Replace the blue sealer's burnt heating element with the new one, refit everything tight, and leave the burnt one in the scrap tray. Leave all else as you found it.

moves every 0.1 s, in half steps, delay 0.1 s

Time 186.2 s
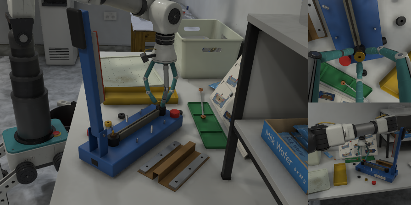C527 R508622486500600500493500600031t500478700i519511700m481511700e427519454

R496496501500650500500e504502502
R496496501500650500500
R496498501502652499500
R498496501499652498500e503508500
R498498501499650498500
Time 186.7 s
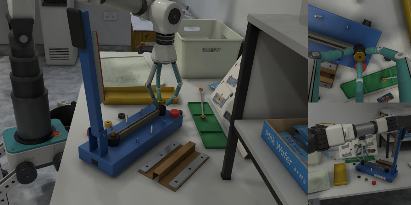C527 R508622486500600500581500559031t500478700i519511700m481511700e427519454

R498496501499650498500
R497498500500650500500
R497496500502650499500
R497496500502650499500e500502500
R497498503499650498500
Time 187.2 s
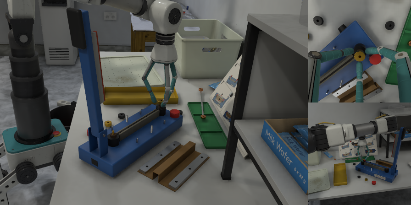C527 R508621486500600500593500462031t500478700i519511700m481511700e427519454

R497498503499650498500
R497498503499650498500e503506500
R498496501500652500500
R497496500502652499500
R497496500500652500500
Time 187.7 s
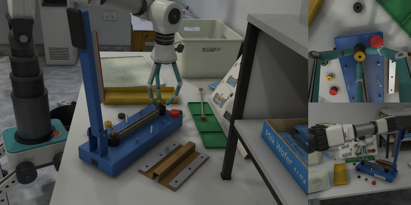C527 R508621486500600499516500401031t500478700i519511700m481511700e426520454

R497498503499642498500
R497496503499604498500e503508500
R498496501499560498500
hold
R497498500500508500500
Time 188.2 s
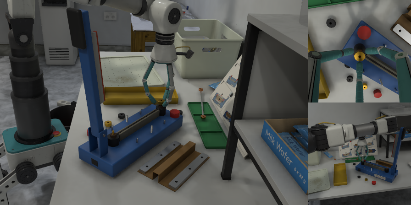C527 R508621486500600499445499417031t500478700i519511700m481511700e426520454

hold
hold
Rt500506500i495497500m504498500
hold
Rt500506500i495497500m504498500
Rt500501500i499500500m504497500
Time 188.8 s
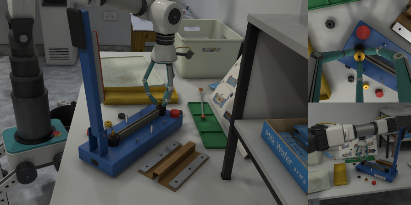C527 R508622486500600499443499418023t500482700i515509700m484509700e426520454

Rm504497500
Rt500505498i495497498m503498499
Rt500510497i489493496m508496497
Rt500513496i486491495m512494495
R496496501500476500500t500512496
R496496501500432500500
R496496501500390500500
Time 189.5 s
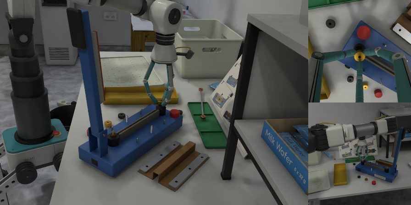C527 R508622486500600499447499415019t500484699i514508700m486508699e426520454

R497496500500364500500m512493495
R497496500500354500500t500513496i484490494m514492495
R497496500500352500500t500514496i483489493m516491494e504500502
R497496500500350500500t500515495i482489492m516491493
R497496500500350500500
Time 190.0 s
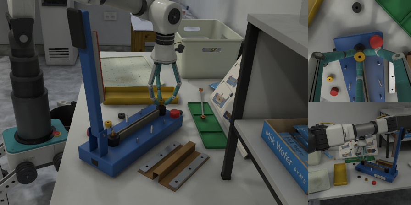C527 R508622486500600499534499406018t500484699i514508700m487508699e426519454

R497496500500348500500
R497496500500348500500e503506500
R497496500498348501500
R498496501498350501500
R498496501498350501500
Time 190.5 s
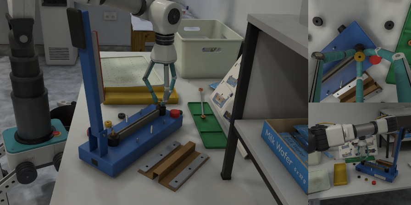C527 R508622486500600499598500480018t500485699i514508699m487508699e426519454

R497496503501348502500
R497494503501372502500
R497492503500416500500
R498490501
hold
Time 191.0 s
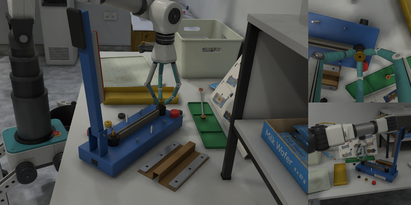C527 R508621486500600500580500560018t500485699i514508699m487508699e427519454

R497494500500496500500t500510497i488491495m511493495
hold
Ri487491495m511492496
hold
R497494503
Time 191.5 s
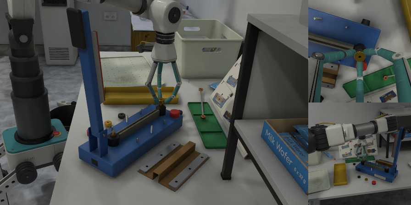C527 R508621486500600500578500563019t500485699i514507699m487508699e426518454

R495480504500492500500e496504498
R493464508500484500500e492508496
R486460521500476500500e489502496
R476466534500472500500e493500498
R468482549500472500500e496502498
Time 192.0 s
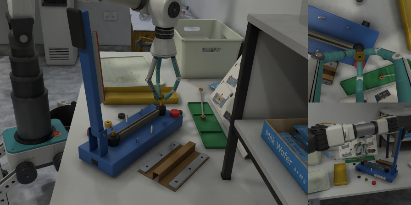C527 R507616488500600500572500569019t500485699i514508699m487508699e425519453

R466500553500472500500e500502500
R471524547500472500500
R478544533500472500500
R485558520500472500500
R490560510500474500500i486492495
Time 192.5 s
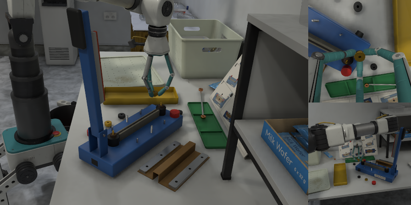C527 R502620496500600499558501582019t500485699i514508699m487508699e425519453

R494556505500480500500
R495552504
R497536503
hold
hold
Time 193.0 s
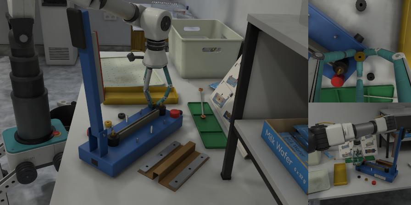C527 R502630497499600499549501587019t500485699i514508699m486508699e429519455

hold
hold
Rt500505499i493496498m506496498
Rt500501500i500500501m500500501
Rt500499500i501500500m499500500
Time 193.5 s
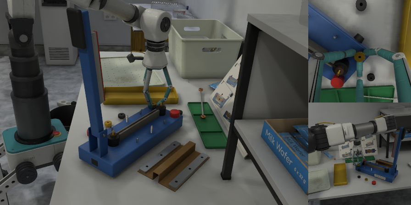C527 R502630497500600499549501587019t500484700i514508700m486508699e429519455

Rt500499500i501501500m499501500
Rt500498499i502501499m498501499
Rt500497500
Rt500494500i505503500m495503500
hold
Rt500496500
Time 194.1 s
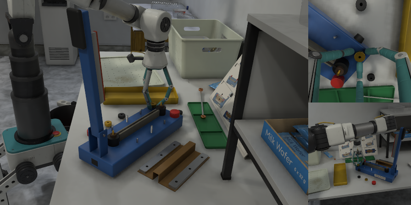C527 R502631497500600499549501587031t500478699i519511700m481511699e429519455

hold
R498488501
R498468501
R498450501
R498438501
R493430495
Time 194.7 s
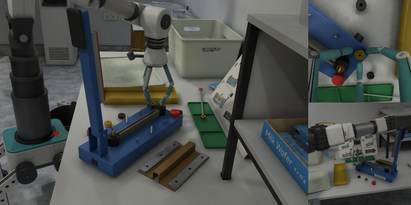C527 R502627497500600499549501587035t500475699i521512700m479512699e428519455

R487422484e463498486
R486428480
R487450484
hold
R496490498
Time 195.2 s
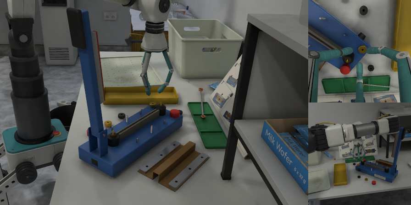C527 R500614495500600500549500587035t500475699i521512700m479512699e422518452

hold
R497496500
Ri501500500m499500500
Rt500490503i510505503m490505503
Rt500467505i529517505m471517505
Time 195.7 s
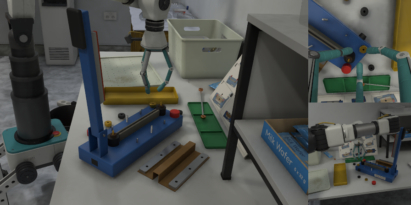C527 R500613494500600499549501587037t500475700i521512700m479512699e421518452

Rt500445502i548528502m452528502
Rt500445497i549528497m451528497
Rt500465495i532518494m468518495
hold
hold
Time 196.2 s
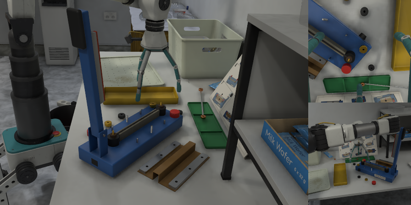C527 R500613494500600499549501587175t500405700i582547700m418547700e421518452

hold
R495498494500492500500t500503500i497499500m502499500
R493498488500486500500t500508500i492496500m507496500
R491498482500480500500t500511500i489494500m510495500
R492498481500478500500t500511500i490494500m509495500
R491498479500476500500t500511500i490494500m509495500
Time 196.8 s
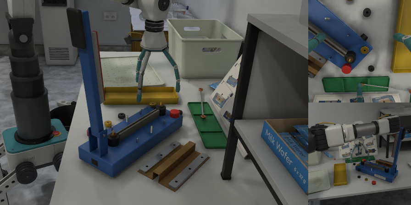C527 R500614493500600499544501590161t500412700i575543700m424544700e420518452

R491498479500476500500t500511500i490494500m509495500
R489498480500476500500t500510499i490494500m509495499
R491498482500476500500t500511500i490494500m509495500
R491500482500476500500t500511500i490494500m509494500
R491500479500476500500t500512500i490494500m510494500
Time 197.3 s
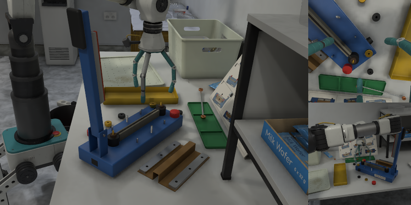C527 R498614489500600499529501596125t500431699i558534699m439535700e417517451

R491500479500476500500t500511500i490494500m510494500
R489498480500476500500t500512500i490494500m510494500
R491498482500476500500t500512500i490494500m510494500
R489498480500476500500t500512497i490494493m510494500
R491498479499476498500t500512485i490494483m510494492
